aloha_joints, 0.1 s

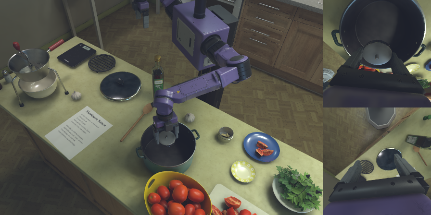R joints 151 43 72 114 0 -119 107, 343 -128 348, 0 0 -100, 0 100 0, 94. L joints 153 60 17 89 -45 -95 123, 505 510 160, 1 18 -98, -100 10 1, 78. Torso joints 794. Base. Camera 819 1099 1116, -29 -59 -75, -90 43 1
[2.664, 1.049, 0.304, 1.553, -0.784, -1.651, 2.145, 0.83, 2.641, 0.749, 1.254, 1.997, 0.000, -2.078, 1.873, 1.00, 0.794, 0.000, 0.000, 0.000]

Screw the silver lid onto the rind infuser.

[2.696, 1.069, 0.289, 1.570, -0.792, -1.661, 2.150, 0.72, 2.654, 0.751, 1.258, 2.009, 0.009, -2.077, 1.882, 1.00, 0.794, -0.037, -0.001, 0.041]
